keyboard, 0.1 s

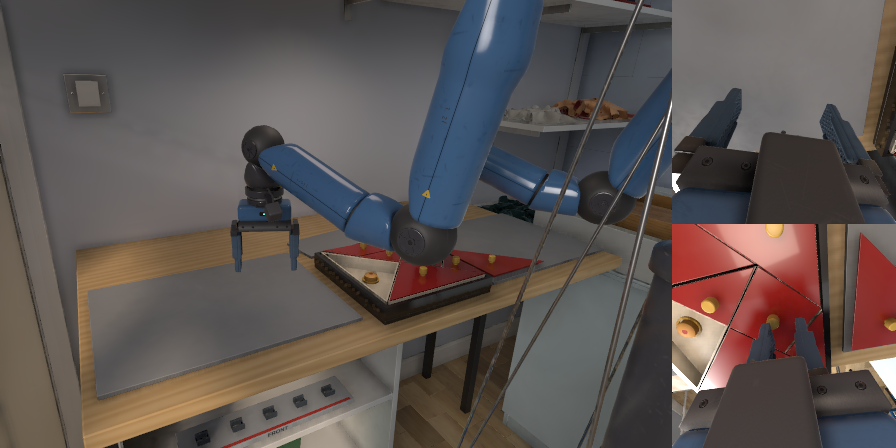R 224 353 913, 0 100 1, 88 0 47, 26. L -124 352 758, 0 100 0, 99 0 13, 94. Base. Camera 438, 1 33 94, 100 -3 0

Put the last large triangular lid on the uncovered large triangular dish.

R> d23 r1 w4 i1 e3 z5
